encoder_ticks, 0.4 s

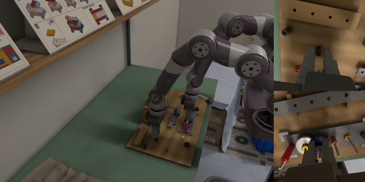R joints -34 34 37 89 0 20 33, 374 22 62, 0 0 -100, 1 -100 0, 13. L joints 2 50 15 90 0 25 -1, 488 201 62, 0 0 -100, 1 -100 0, 19. Torso joints 751. Base. Camera 253 937 789, 34 -77 -54, -91 -40 -1
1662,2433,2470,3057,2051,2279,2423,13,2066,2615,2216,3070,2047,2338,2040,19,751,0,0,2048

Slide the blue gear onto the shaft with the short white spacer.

1662,2433,2471,3057,2051,2278,2422,0,2067,2626,2218,3064,2047,2331,2039,19,751,0,0,2048
